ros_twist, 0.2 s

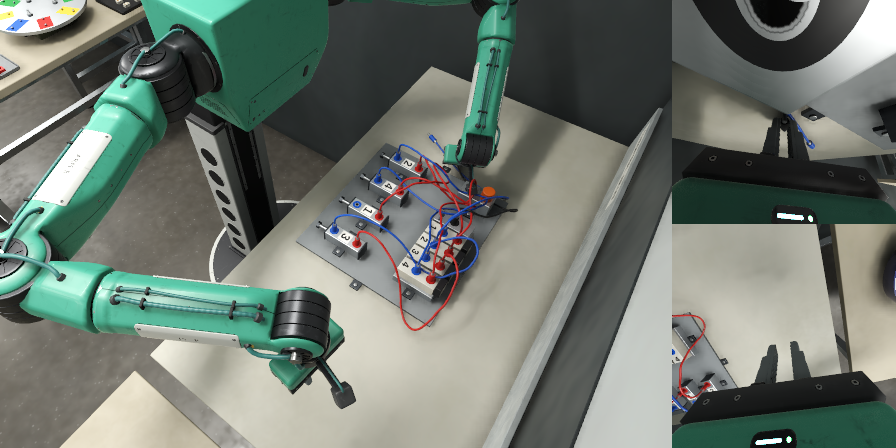R 566 -441 214, 1 1 -100, -12 -99 -1, 20. L 486 312 20, -29 51 -81, -87 -48 1, 11. Base. Camera 731 -589 956, -35 45 -82, 80 60 -1

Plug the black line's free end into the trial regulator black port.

right_twist: {linear: {x: 0.002, y: 0.000, z: -0.001}, angular: {x: 0.00, y: 0.00, z: 0.00}}
right_gripper: {position: 0.020}
left_twist: {linear: {x: -0.004, y: 0.000, z: 0.057}, angular: {x: -0.17, y: -0.08, z: -0.01}}
left_gripper: {position: 0.000}
cmd_vel: {linear: {x: 0.000, y: 0.000}, angular: {z: 0.00}}
